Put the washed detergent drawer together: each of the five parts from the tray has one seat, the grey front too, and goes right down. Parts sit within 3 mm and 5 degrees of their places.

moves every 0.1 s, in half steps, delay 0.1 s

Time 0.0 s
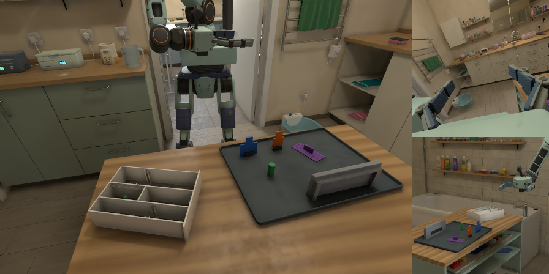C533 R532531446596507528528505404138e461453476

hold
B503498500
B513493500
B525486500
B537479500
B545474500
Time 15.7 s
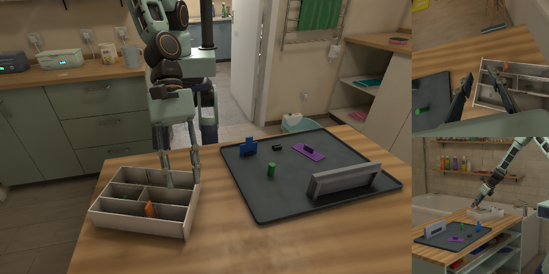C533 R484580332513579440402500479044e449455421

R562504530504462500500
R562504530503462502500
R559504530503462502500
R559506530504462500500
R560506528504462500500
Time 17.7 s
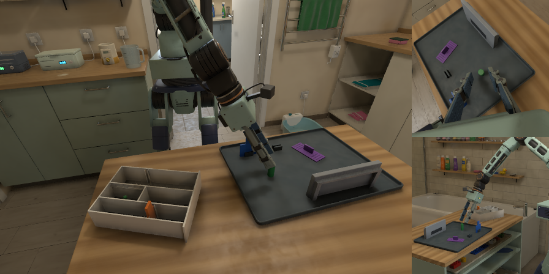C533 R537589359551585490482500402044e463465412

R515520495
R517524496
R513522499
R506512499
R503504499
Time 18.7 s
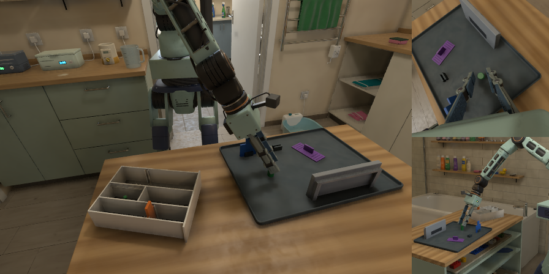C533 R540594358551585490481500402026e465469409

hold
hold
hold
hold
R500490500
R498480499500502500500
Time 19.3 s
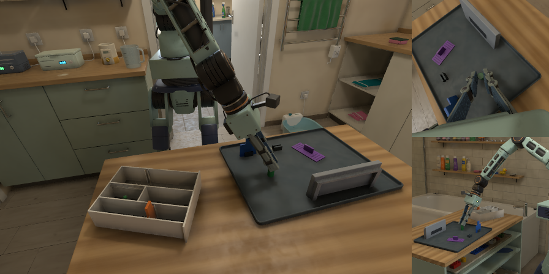C533 R540594358551585490481500402016e465469409

R483470497500512500500
R463464491500522500500
R442464487500530500500
R429470486500536500500
R422476484500538500500
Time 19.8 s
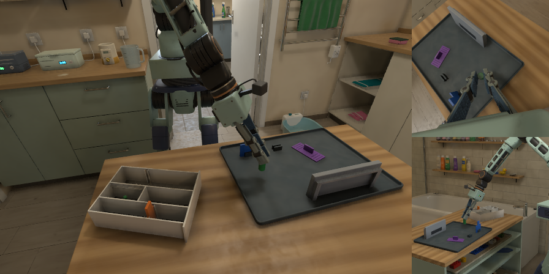C533 R531585355548585481464499407016e462461414

R421478483500538500500
R420480480502538501500
R420482480502538501500
R419484482500538500500
R419486482500538500500
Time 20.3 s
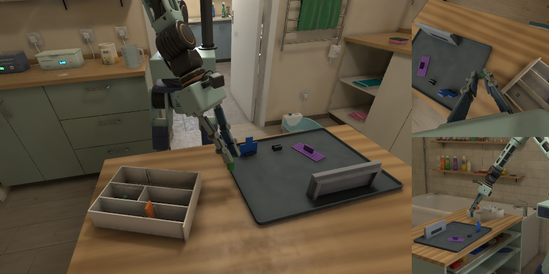C533 R509580351539585465433500426016e455452423

R419486482500538500500
R419488482502538501500
R416488483501538503500
R419490482499538502500
R419492482500538500500
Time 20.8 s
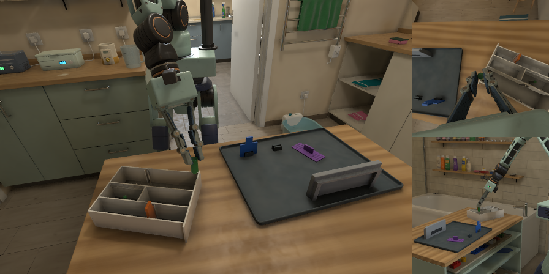C533 R487576346524586454412500453016e453447429

R416492483500538500500
R417492481499538502500
R418496484501540503500
R418500484502538501500
R419502482500538500500
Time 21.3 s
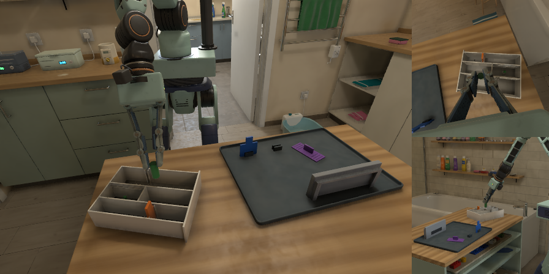C533 R465574341507586449401500488016e456445431

R422508484499536502500
R430514487499534502500
R454518490499526502500
R474518496501516503500
R489512498
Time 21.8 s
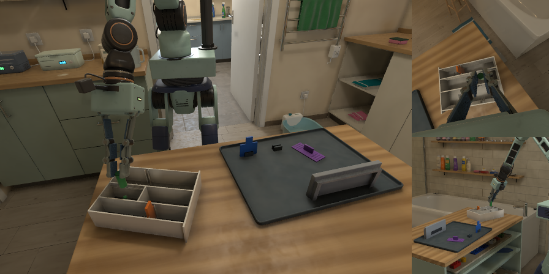C533 R448577338493586449401501515016e462447426

R498504499500502500500
hold
hold
hold
hold
R500502500
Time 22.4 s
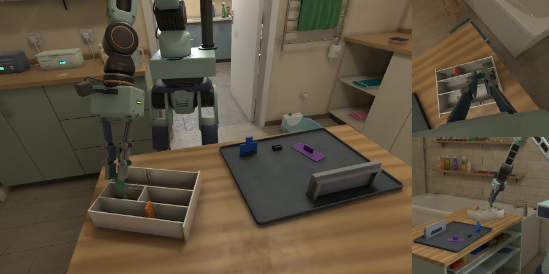C533 R447579337491586449402500519016e463448425

R501504498
R499508497
R498510499
R500512500
R502512501
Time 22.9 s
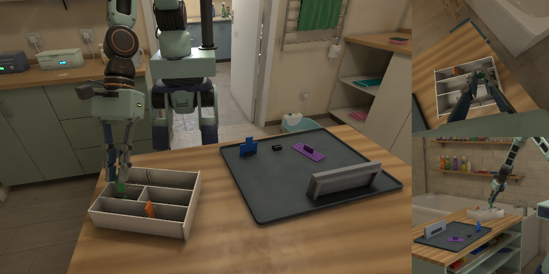C533 R447580337490586449402500519016e462449424

R500512500
R500510500
R500510500
R500510500
R500512500
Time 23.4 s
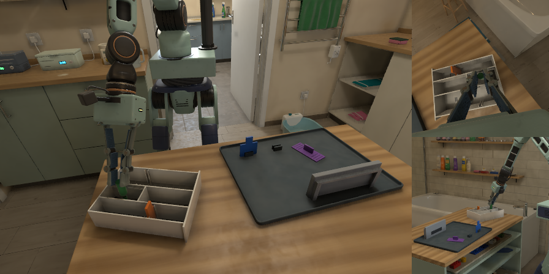C533 R447583337490586449402500519016e459451423

R500512500
R500510500
R500510500e499506494
R500510500e499506494
R502512501
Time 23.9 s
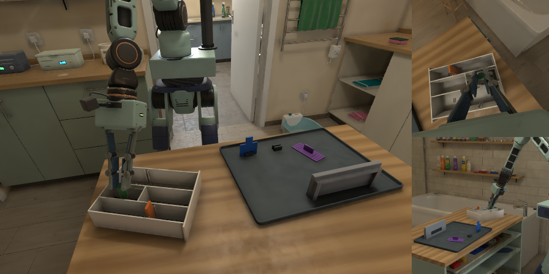C533 R447586337491586449402500518016e457453421

R500512500
R500512500
R500510500
R500510500
R500510500
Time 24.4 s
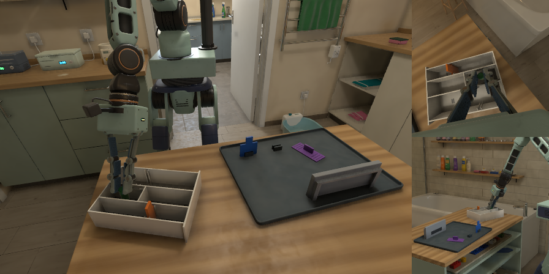C533 R447589337491586449402500519016e455455420

R500512500
R500512500
R500512500
R500510500
R500510500
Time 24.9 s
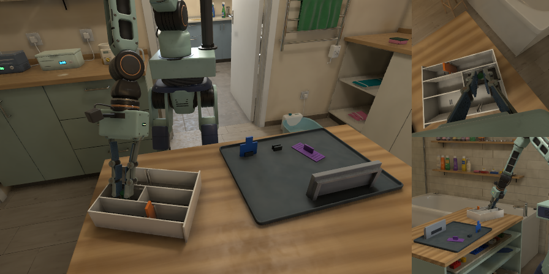C533 R447593337491586449402500519016e453457418

R500510500
R500512500
R500512500
R500500500
hold
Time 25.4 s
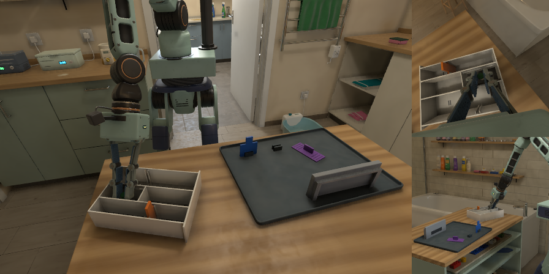C533 R447594337491585449402500519016e451459418

hold
hold
hold
hold
R500500500500500500513
hold
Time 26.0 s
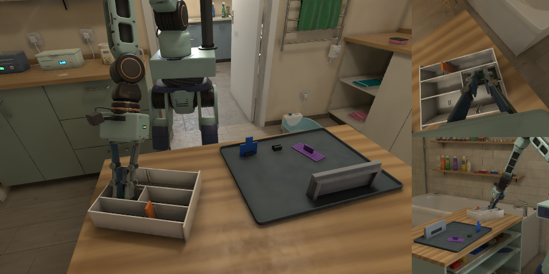C533 R447594337491586449402500519016e452458418

hold
hold
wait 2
R500492500
R502482501
R502468501
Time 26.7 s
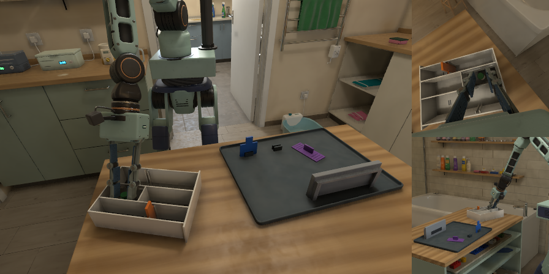C533 R447594337491586449402500519030e452458418

R503462499500498500500
R519468500500490500500
R539478501499482502510
R561486501497472501500
R577486501496466500500
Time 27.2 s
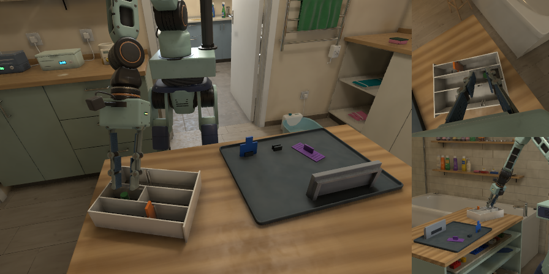C533 R451585337494585448401500511030e456452422

R583488503496462500500
R587490501496462500500
R585492500497462498500
R584492501497462498500
R582492502497462498500
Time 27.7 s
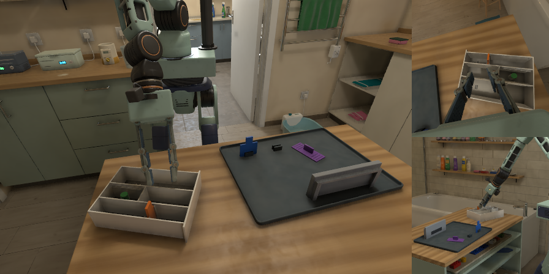C533 R474582338512583446403499477040e450452424

R587494501497460498500
R587494501497462498500
R586494502498462496500
R583494503498462496500
R584496501496462495500
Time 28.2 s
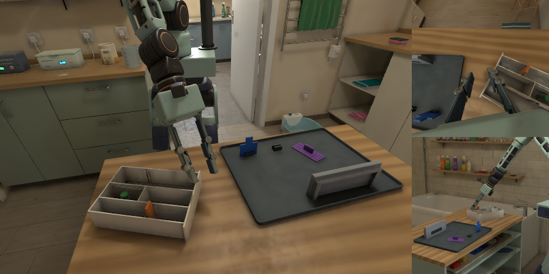C533 R497580338531582451416500445040e448455421

R584496501496462495500
R583496503498462496500
R586496502498462496500e504532474
R586496502498462496500
R583496503498462496500
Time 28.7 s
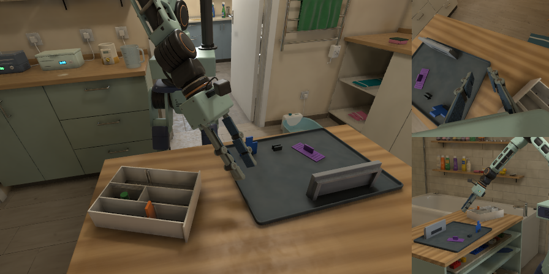C533 R520579339549579464441500419040e449462415

R583496503498462496500
R583498503498462496500
R584500501499462494500
R583500503499464494500
R583500503499464494500
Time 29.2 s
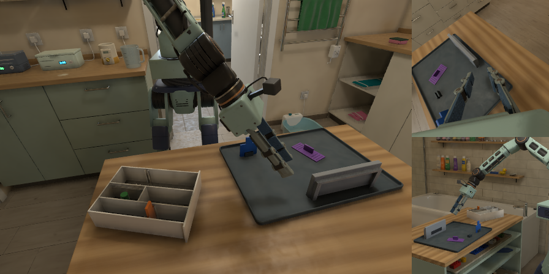C533 R543578339562577483474500404040e456473407

R586500502499462494500e547562471
R584502501500464496500e555568473
R579504502499466497500
R572506503498468496500
R553508503500476496500
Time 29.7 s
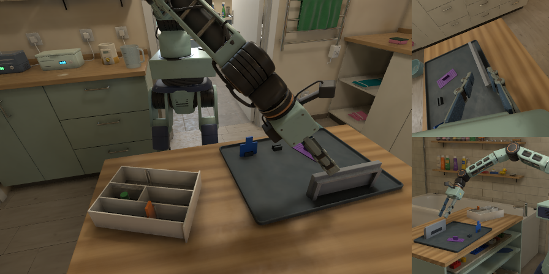C533 R565579340566575505508500400040e470490400

R531512500501486498500
R512506500
hold
R498498499498500499500
hold
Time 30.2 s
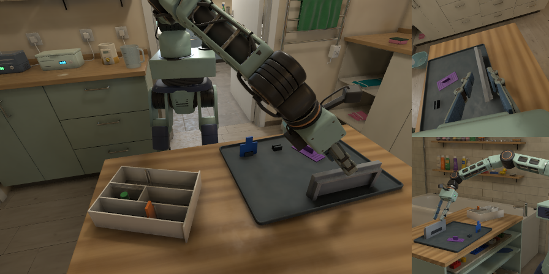C533 R573581341566574514520500402040e479499399

R501500498
hold
R502502501
R506504502
R512508503
R523516505
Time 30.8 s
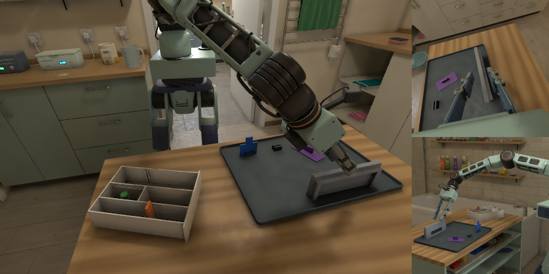C533 R573581341566574514521500402040e480499399

R529520506
R525518506501500498500
R515510502
R506504502
R503502499
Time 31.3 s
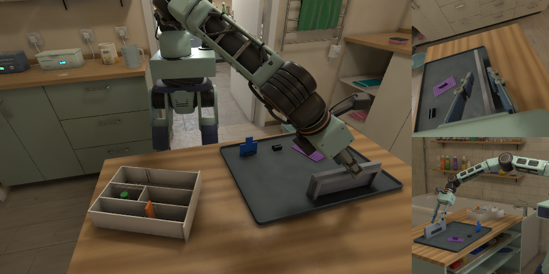C533 R579585342567573514521500402040e484503399

R500500500500500500460
hold
hold
hold
hold
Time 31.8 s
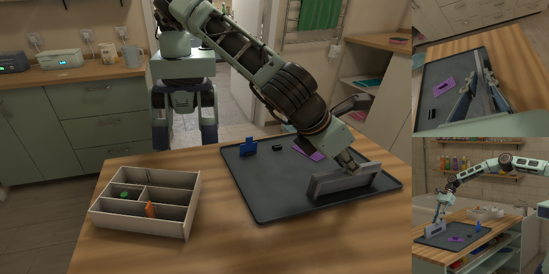C533 R579585342567573514521500402020e484503399

hold
hold
hold
R500490500
R498480499500502500500
R485468498500514500500
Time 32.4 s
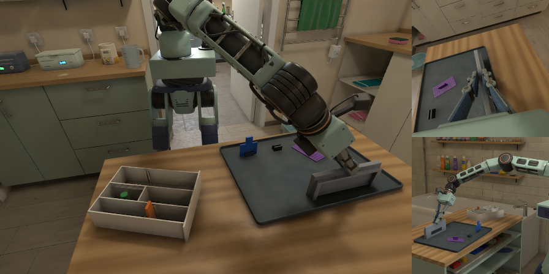C533 R579585342567573514521500402011e484503399

R467466496500528500500
R451466495500536500500
R444474495500538500500
R440480493500538500500
R438482494502536501500
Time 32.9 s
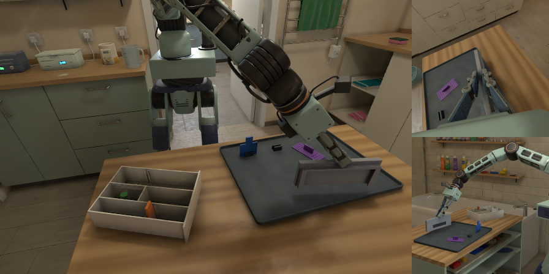C533 R570577341568573496495499400011e471484402

R438484494502536501500
R439486495502538501500
R438488494502538501500
R438488494502538501500
R438490494500538500500
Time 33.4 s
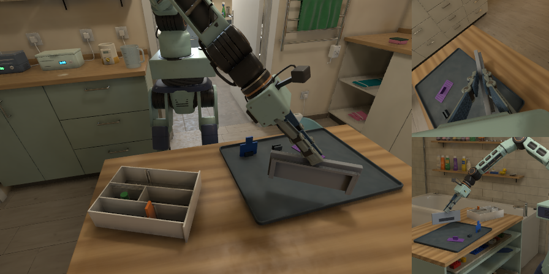C533 R553573339562573473460500408011e461469409

R438490494500540500500
R438490494502538501500
R436490493502538501500
R436492493500538500500
R438494494500538500500
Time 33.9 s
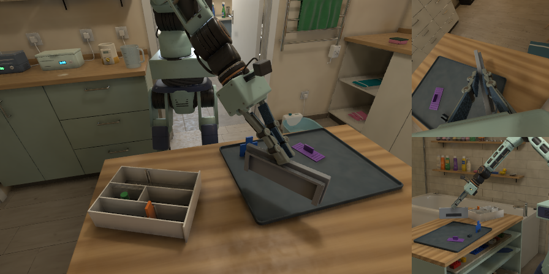C533 R536570337549574453430500429011e459458417

R438494494502540501500e526466526
R438492494501540503500e535468527
R438492494499538502500e534472524
R435494494500540500500e534478521
R437496495500540500500e534482517
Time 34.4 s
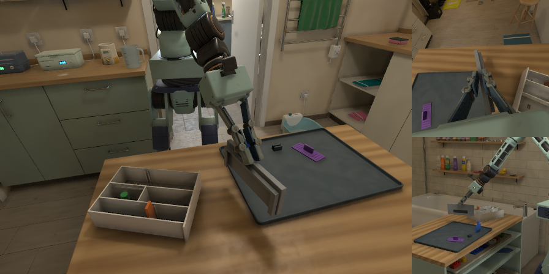C533 R519569335528574438409500459011e464450423

R437498495500538500500e535486515
R439498495500538500500e533490511
R438498494500540500500
R437502495501540503500
R441504496501538503500
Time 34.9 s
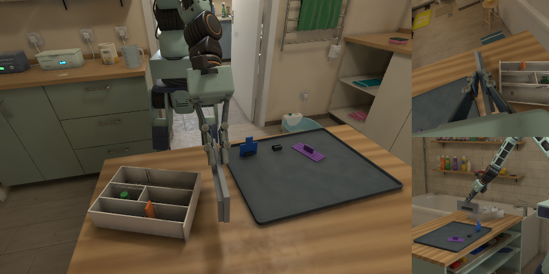C533 R502568334504574432400501495011e472447427

R456508496500530500500
R472510496500520500500
R486508500
R497502501500502500500
hold
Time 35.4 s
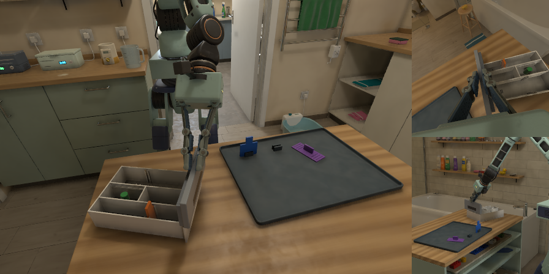C533 R491571333488574434402500518011e476448426

hold
hold
R501504498498502499500
R501508498
R501510498
R500508500
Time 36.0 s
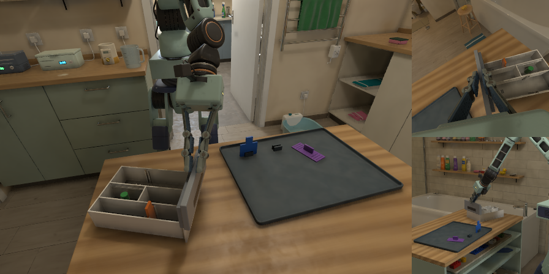C533 R491572333488574433402501519011e476449425

R500510500
R500510500
R500510500
R500510500
R500512500
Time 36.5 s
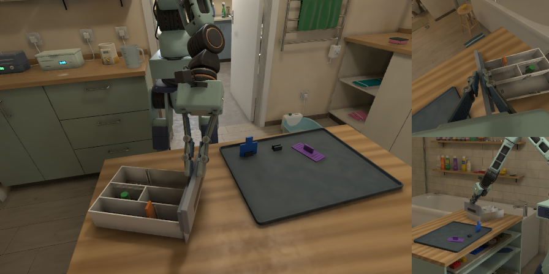C533 R491575333488574433402501519011e476451423

R500512500
R500510500
R500508500
R499510502
R499510502
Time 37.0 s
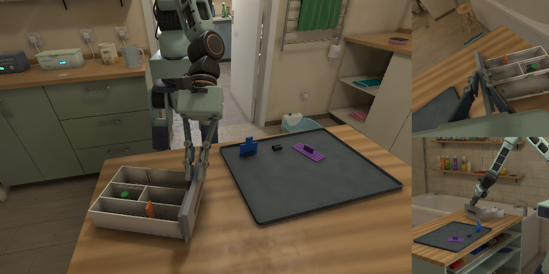C533 R491578333488573433402501519011e475453421

R502510501
R502510501
R502512501
R500510500
R500510500
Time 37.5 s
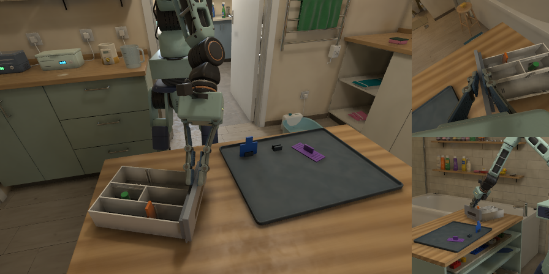C533 R491581333488574433402501519011e475455419

R500510500
R500510500
R499510502
R501510503
R501512503
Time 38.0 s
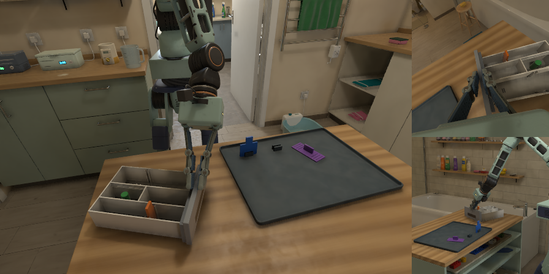C533 R491584333488573433402501519011e475457417

R500512500
R500510500
R500508500
R500512500
R500500500
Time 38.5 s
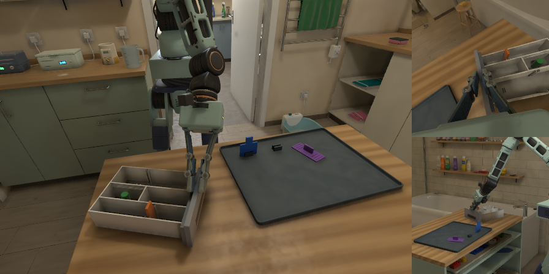C533 R491586333488573433402501519011e474459416

hold
hold
hold
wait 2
R500500500500500500514
hold
